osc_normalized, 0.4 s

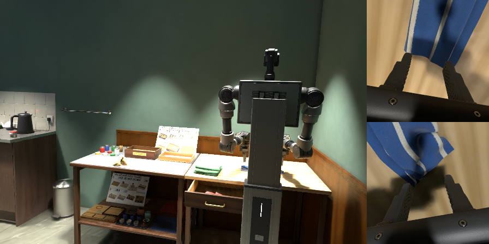R 515 -157 887, 21 0 -98, 97 -10 21, 50. L 495 136 887, 21 -2 -98, -97 -10 -21, 49. Base. Camera -1644 58 1423, 95 28 -12, 28 -96 3

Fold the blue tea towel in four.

[0.159, 0.068, -0.074, -0.045, 0.103, 0.313, 0.15, 0.135, 0.005, -0.067, 0.024, 0.117, -0.037, 0.16, 0.000, 0.000, 0.000]
